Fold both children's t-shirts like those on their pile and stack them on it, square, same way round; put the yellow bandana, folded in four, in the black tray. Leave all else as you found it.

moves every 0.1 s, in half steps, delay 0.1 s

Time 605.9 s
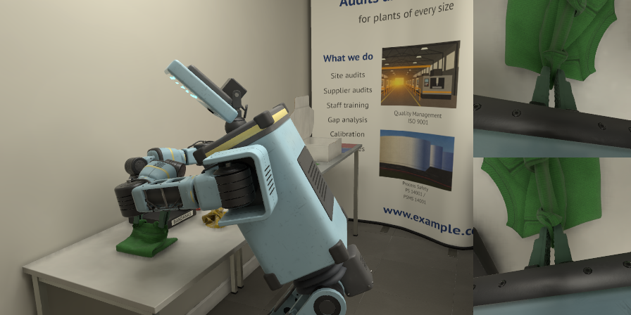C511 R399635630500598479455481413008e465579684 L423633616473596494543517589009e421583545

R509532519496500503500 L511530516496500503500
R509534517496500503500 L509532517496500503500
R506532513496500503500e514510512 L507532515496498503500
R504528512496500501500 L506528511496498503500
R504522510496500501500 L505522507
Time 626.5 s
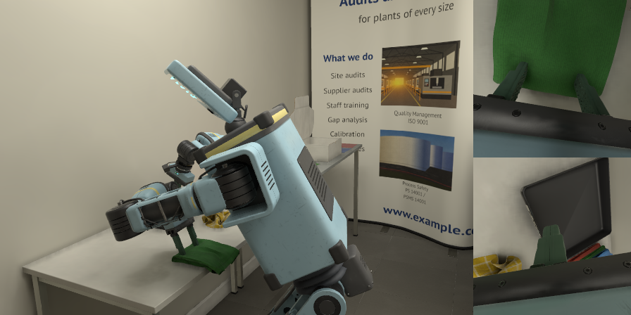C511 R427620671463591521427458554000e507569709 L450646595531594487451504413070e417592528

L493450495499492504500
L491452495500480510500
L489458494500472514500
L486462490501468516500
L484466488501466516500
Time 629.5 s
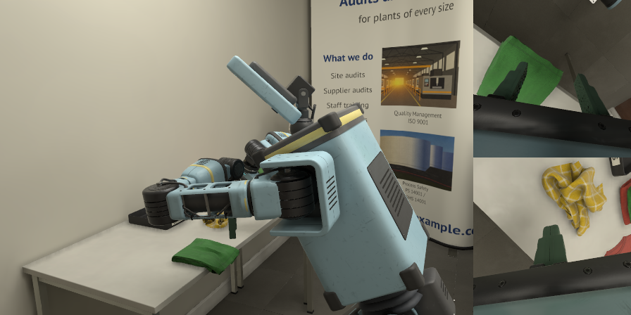C511 R504619656469590529441458569000e590569675 L494624569500600500494500400070e451576506

B472507483
B484504490
hold
hold
hold
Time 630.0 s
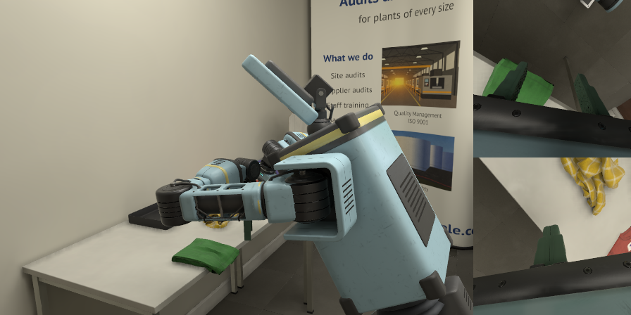C511 R514619653470591530444458571000e601569668 L501624566500600500491500400070e456576505

hold
hold
hold
hold
R497502494500498500540 L498500498502496500515
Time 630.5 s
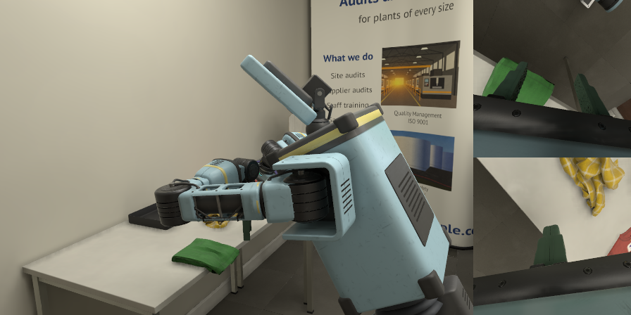C511 R514620653470591530444458571000e600569668 L501624566500600500491500400070e456576505

R496502487500496502540 L497500496504492499500
R494504479500494502540 L495502493504490501500
R494504475498494502540 L492502491506486501500
R491506469498492502540 L490502491508482501500
R490508461500490502538 L490504489510478500500
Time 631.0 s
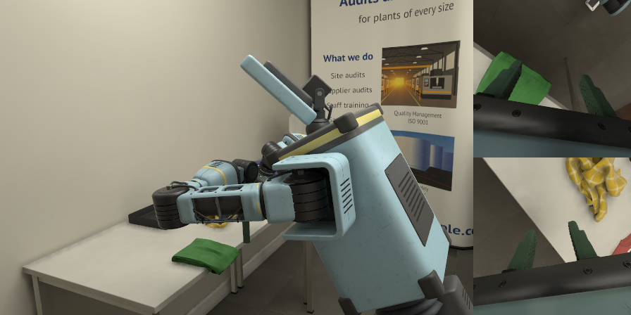C511 R512621647467590528441457568062e598569668 L500625565499600506502506400085e454577500

R489510455501488504500 L490506487510474500500
R488512451499486504500 L488506486512472502500
R487512447499484504500 L486506488512470502500
R485514446499484506500 L486508488514470502500
R487516443499484506500 L486510488514470502500
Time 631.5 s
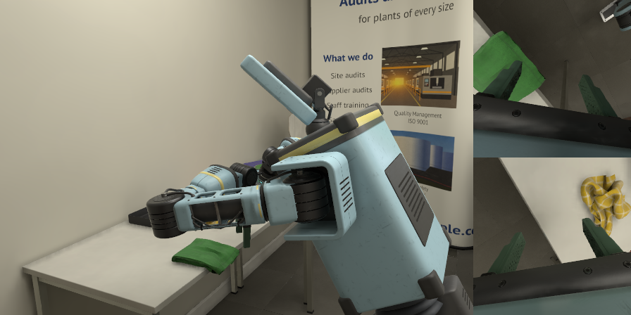C511 R508624634460589523434455560085e592572668 L496626561495598517528517406085e453580492

R487516445499486504500e467504497 L486510490514468502500
R487516447499486504500e469506497 L487510492514468500500
R487516447499484504500 L489512492512468500500
R487518445499484504500 L489512492512470502500
R489518447499484506500 L489512494514470502500
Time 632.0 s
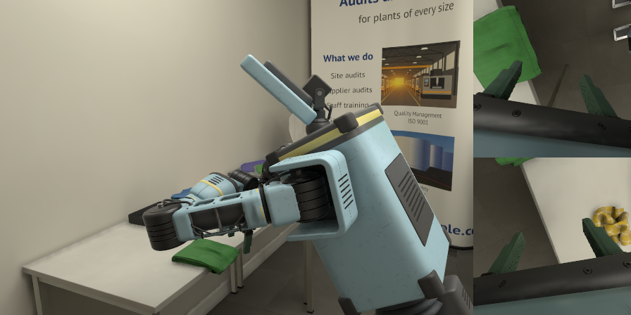C511 R505628619453587516428452551085e583576667 L493629559488596527553529420085e453585484

R489518447499484506500 L489512496514468502500
R489520447499486506500 L491514497514468502500
R489520445501490508500 L492514499514470502500
R488522441506496513500e446530480 L492514499514470502500e503518495
R488524439509498517500 L492514501513470504500
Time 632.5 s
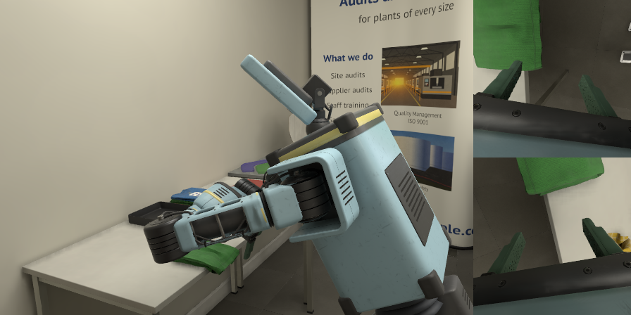C511 R502634604445583512428446542085e573582663 L490633558477591534573539444085e454591481

R490526439511500516500 L492514501513474508500
R491526443511500516500 L492516503515484516500
R492526449509500517500 L492518503516494526500
R494526462509500519500 L495518505517498530500
R494522477511498518500 L495518507517498530500
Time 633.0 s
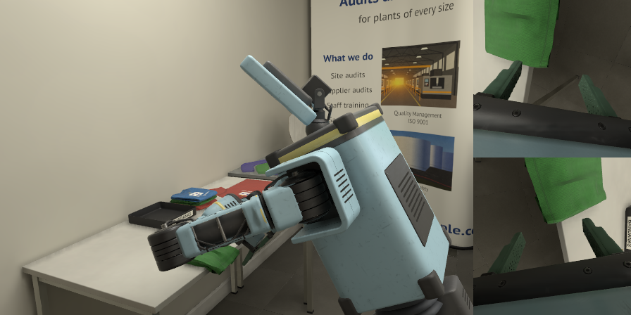C511 R500641590432571519437431537085e559596653 L488638559458580543570559460085e456597483

R494520489511498520500e489524482 L495522507517498530500
R495520495512498522500 L493522507517498530500
R497518496512496522500 L493522507517498530500
R497516496511496520500 L495522507515498528500
R497514496511496520500 L497522509514498526500
